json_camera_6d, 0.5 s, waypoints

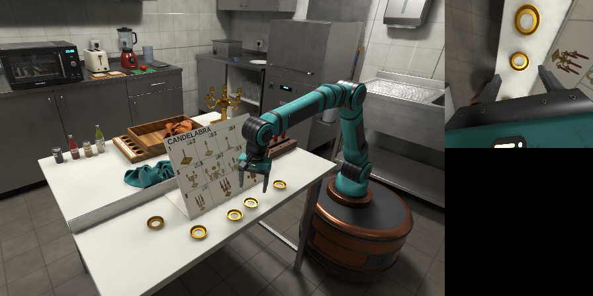R 113 142 965, -2 88 47, -94 -18 30, 78. Base. Camera 663, 2 -88 -47
{"arm": {"position": [0.113, 0.142, 0.965], "rotation": [-0.349, 0.436, -0.829, -0.937, -0.178, 0.301], "gripper": 0.078}, "base": [0.000, 0.000, 0.000]}

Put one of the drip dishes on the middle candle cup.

{"arm": {"position": [0.110, 0.206, 1.000], "rotation": [-0.349, 0.434, -0.830, -0.937, -0.177, 0.301], "gripper": 0.078}, "base": [0.000, 0.000, 0.000]}
